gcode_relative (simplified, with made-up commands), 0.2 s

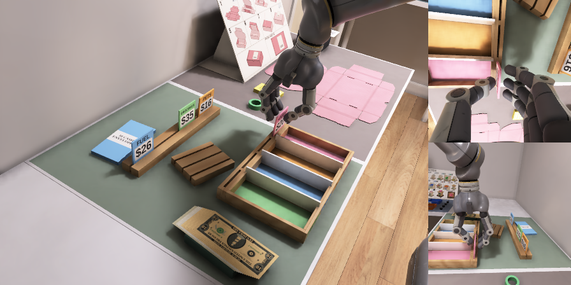R 526 -311 92, 13 -2 -99, 99 -6 13, 15, tips 0 -20 176, 30 18 178, 0 18 178, -30 19 178. Camera 330 522 602, 33 -73 -60, -87 -48 10

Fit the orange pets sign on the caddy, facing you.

G4 P0
